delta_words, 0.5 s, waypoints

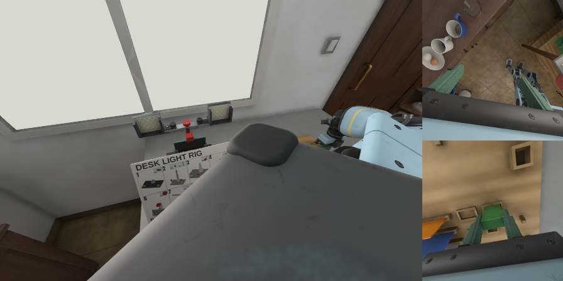R 568 576 528, 0 100 0, 96 0 27, 37. L -560 226 -228, 0 100 0, 66 0 75, 110. Base. Head -49 43. Camera 1441, 0 68 73, 100 0 0

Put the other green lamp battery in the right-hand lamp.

R left 37 up 52 away 7 close 37 L right 0 B500500500 E500500
